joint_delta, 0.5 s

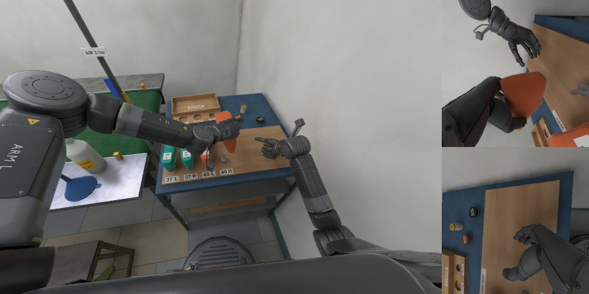R joints 12 21 -6 110 21 -79 132, 523 -242 924, 70 58 -41, 9 -64 -76, 70, tips 15 4 124, 21 89 126, 4 90 126, -13 90 122, -28 91 108. L joints 100 14 -124 103 3 -39 51, 531 -72 1008, 80 0 -60, -8 99 -9, 48, tips 16 -14 124, 22 -76 125, 4 -76 125, -12 -70 121, -28 -72 110. Torso joints 365. Base. Head -5 50. Camera 72 -8 1453, 64 -5 -77, -8 -100 0

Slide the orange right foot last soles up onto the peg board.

R498501499497501506501501t500500500m500501500r500500500l501500500 L470491497471579507366485t500465491i499518496m500511497r500503499l500500500 T503 B500500500
